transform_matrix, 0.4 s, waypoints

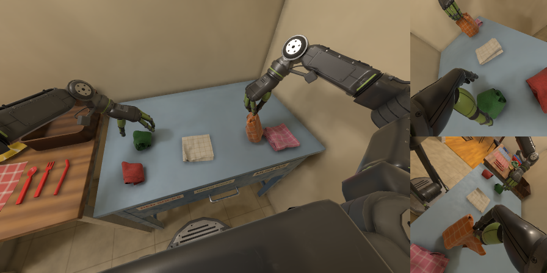R 453 -321 988, 0 -11 -99, -5 99 -11, 0, tips 15 42 124, 22 52 126, 3 49 126, -12 47 121, -27 49 109. L 537 152 911, -1 1 -100, 0 100 1, 96, tips 15 12 123, 21 -106 124, 4 -107 125, -12 -107 122, -28 -103 103. Base. Head -15 52. Camera 96 -20 1369, 59 -16 -79, -26 -97 0
right matrix: -0.999 -0.050 0.001 0.453 -0.050 0.993 -0.107 -0.321 0.004 -0.107 -0.994 0.988; gripper: 0.000; thumb: 0.015 0.042 0.124; index: 0.022 0.052 0.126; middle: 0.003 0.049 0.126; ring: -0.012 0.047 0.121; little: -0.027 0.049 0.109
left matrix: -1.000 -0.002 -0.011 0.537 -0.002 1.000 0.007 0.152 0.011 0.007 -1.000 0.911; gripper: 0.096; thumb: 0.015 0.012 0.123; index: 0.021 -0.106 0.124; middle: 0.004 -0.107 0.125; ring: -0.012 -0.107 0.122; little: -0.028 -0.103 0.103
base: 0.000 0.000 0.000
head: -0.263 0.909

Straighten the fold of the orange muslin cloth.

right matrix: -0.999 -0.049 0.007 0.455 -0.050 0.982 -0.185 -0.338 0.002 -0.185 -0.983 0.966; thumb: 0.021 0.083 0.098; index: 0.019 0.025 0.112; middle: 0.006 0.035 0.117; ring: -0.012 0.048 0.121; little: -0.027 0.050 0.109
left matrix: -1.000 -0.002 -0.011 0.537 -0.002 1.000 0.006 0.152 0.011 0.006 -1.000 0.911; ring: -0.012 -0.106 0.121; little: -0.029 -0.104 0.102
head: -0.265 0.909
